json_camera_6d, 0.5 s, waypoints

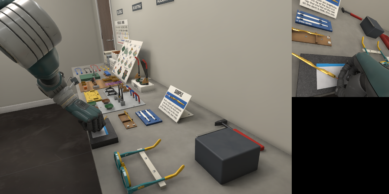R -187 129 730, 9 90 42, 97 1 -22, 0, tips 17 40 106, 19 51 108, 7 43 71, -10 41 63, -21 40 57. Base. Camera 382, -7 -93 -35
{"arm": {"position": [-0.187, 0.129, 0.730], "rotation": [0.206, -0.433, 0.878, 0.974, 0.008, -0.224], "gripper": 0.000, "thumb": [0.017, 0.040, 0.106], "index": [0.019, 0.051, 0.108], "middle": [0.007, 0.043, 0.071], "ring": [-0.010, 0.041, 0.063], "little": [-0.021, 0.040, 0.057]}, "base": [0.000, 0.000, 0.000]}

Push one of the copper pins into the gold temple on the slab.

{"arm": {"position": [-0.187, 0.129, 0.735], "rotation": [0.206, -0.433, 0.878, 0.974, 0.008, -0.225], "gripper": 0.000, "thumb": [0.017, 0.040, 0.106], "index": [0.019, 0.051, 0.107], "middle": [0.006, 0.043, 0.071], "ring": [-0.010, 0.041, 0.062], "little": [-0.021, 0.040, 0.057]}, "base": [0.000, 0.000, 0.000]}
